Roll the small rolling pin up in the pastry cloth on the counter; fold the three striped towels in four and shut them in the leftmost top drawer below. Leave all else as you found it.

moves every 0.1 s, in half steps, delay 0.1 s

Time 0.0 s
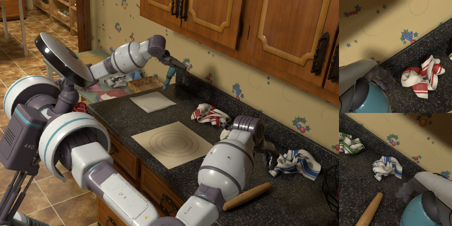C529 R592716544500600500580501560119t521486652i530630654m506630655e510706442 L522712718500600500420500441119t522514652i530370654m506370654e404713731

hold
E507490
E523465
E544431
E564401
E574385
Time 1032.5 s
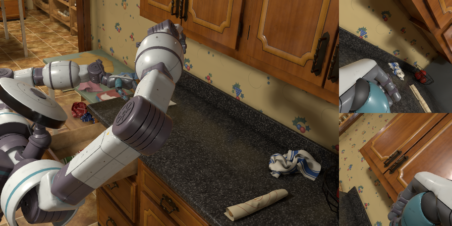C529 R517632617533582546512448585000t520551653i531565655m506564654e489624458 L468707666533529410406500465025t521464653i530419654m506420654e314706686

Re503502502
hold
hold
hold
hold
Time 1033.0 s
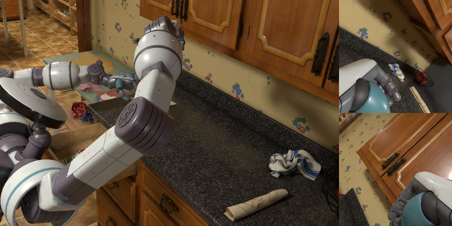C529 R516629617534582546513447584000t520551653i531565655m506564654e490625459 L469707665535528411407500464025t521464653i530419654m506420654e314706685

hold
hold
hold
hold
hold
hold
hold
hold
hold
Ri500499499
hold
hold
Ri500498500
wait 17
B505500500
Ri499498499 B517500500
B533500500
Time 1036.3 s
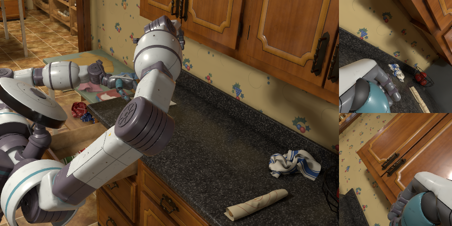C529 R516629617534582547513447584000t520551653i531565655m506564654e491625459 L469707665535528411407500464025t521464653i530419654m506420654e314706686

B545500500
B548500500
B541500500
B526500500
hold
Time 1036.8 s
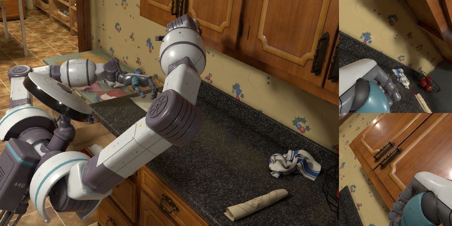C529 R534631631533582546513448584000t520551653i530565655m506564654e507625471 L487708678535528410407499464025t521464653i530419654m506420654e330706698

hold
hold
hold
hold
hold
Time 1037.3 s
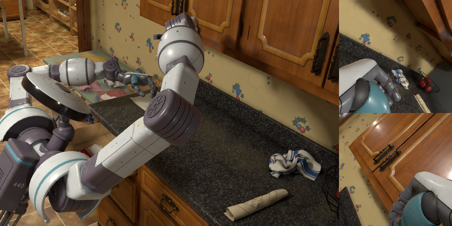C529 R533629630534582547513447584000t520551653i530565655m506564654e508625472 L487707678535528411407500464025t521464653i530419654m506420654e332706699

hold
hold
hold
hold
R509522496497498501500
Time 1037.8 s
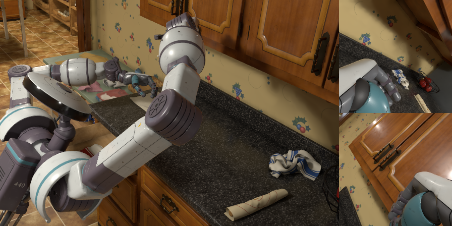C529 R534629631534582547513447584000t520551653i530565655m506564654e508625472 L487707679535528411407500464025t521464653i530419654m506420654e332706699

R516542488496496500500t501501500i500499500m500501500
R523556483496494500500t501496500i500504500m500505500
R524558482496494500500m500504500
R526562483493494501500t500493500i500507500m500506500
R526564483493492501500t500496500i500503500m500503500
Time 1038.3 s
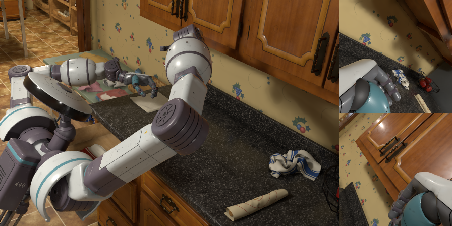C529 R538639628532583545510449586000t521549653i530568655m506567654e513630469 L487707679535528411407500464025t521464653i530419654m506420654e332706699

R530568483493492501500t500495500i500505500m500505500
R534570480491492500500i500502500
R539572480491492500500t501495500i500505500m500506500
R540572479490492501500t501497500i500502500m500503500
R542576478490492501500t501495501i500505500m500505501
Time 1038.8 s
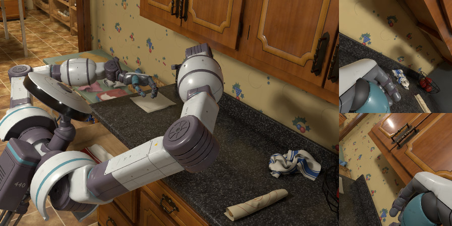C529 R546657623530586542504455589011t521542653i530574655m506574654e521640465 L487707679535528411407500464025t521464653i530419654m506420654e332706699

R545576477491492500500t500498501i500502500m500502501
R548578476491490500500t500495500i500505500m500505500
R551576476490490501500t500499500i500501500m500501500
R552576477490490501500t500496500i500504500m500504500
R553576475491490500500t500499500i500501500m500502500
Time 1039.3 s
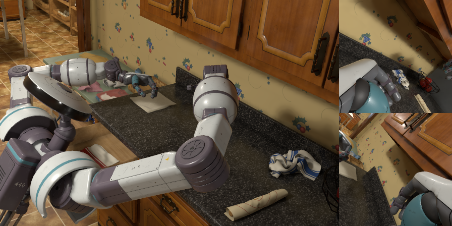C529 R558679616526589536496464593023t521536653i530579655m506579654e529653461 L487707679535528411407500464025t521464653i530419654m506420654e332706699

R558574475491488500500t500495500i500505500m500505500
R560574474491488500500t500499500i500501500m500501500
R565574475488488500500t500496500i500504500m500504500
R569570475489488499500t500499500i500501500m500501500
R572568479489486499500t500495500i500505500m500505500
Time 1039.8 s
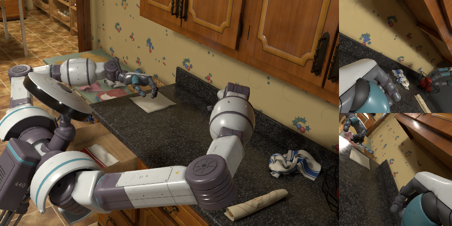C529 R574698609523592531485472595031t521532653i530584655m506584654e536666460 L487707679535528411407500464025t521464653i530419654m506420654e332706699

R575568478489486499500t500499500i500501500m500501500
R574564480489488499500t500496500i500504500m500504500
R574562480491488500500t500499500i500501500m500501500
R572560483491488500500t500495500i500504500m500504500
R572560483491490500500t500498500i499501500m500501500
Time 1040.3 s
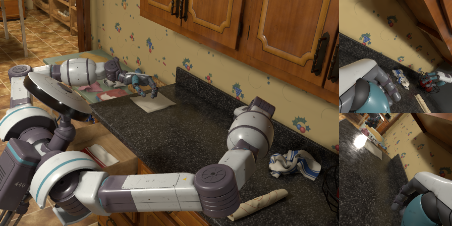C529 R592715603520594526473479594039t521529653i530588655m506588655e542677465 L487707679535528411407500464025t521464653i530419654m506420654e332706699

R568558486490490497500t500496500i499504500m500504500
R567556487490490497500t501496500i500504500m500504500
R563554490492490498500
R562552492492492498500
R559550494492492498500t500499500
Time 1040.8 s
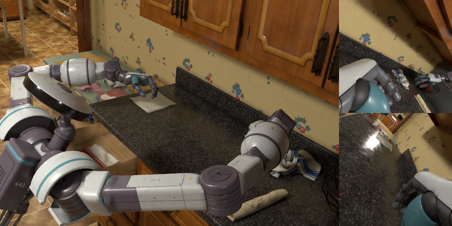C529 R609729600519596521464487592049t522523653i530593655m506593655e547684474 L487707679535528411407500464025t521464653i530419654m506420654e332706699

R555546497492492498500
R552542497492494498500
R550540496494494499500
R547538499494494499500
R542534499495494497500
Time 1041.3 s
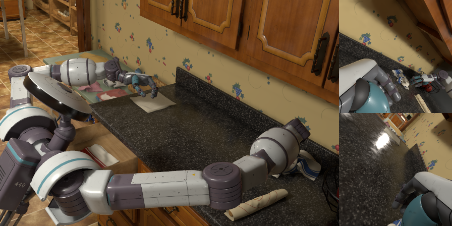C529 R623741598519597517458492590050t522523653i530593655m506593655e550690487 L487707679535528411407500464025t521464653i530419654m506420654e332706699

R525520500
hold
hold
hold
R505508498500494500500
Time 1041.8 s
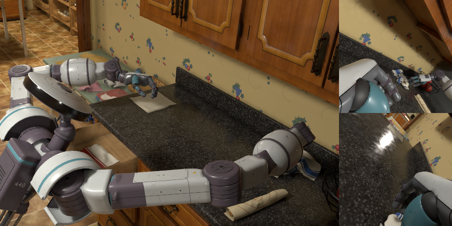C529 R628744598520597516456495590050t522523653i530593655m506593655e551693493 L487707679535528411407500464025t521464653i530419654m506420654e332706699

R512518495500486500500
R514528496500482500500
R512532495500480500500
R509532500498484499500
R508532502498488499500
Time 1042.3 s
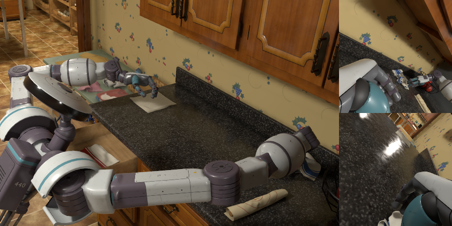C529 R630750597517597519444494583050t522523653i530593655m506593655e552697499 L488707679535528411407500464025t521464653i530419654m506420654e332706699

R506528506
R506526501
R502514501
R500504500
hold
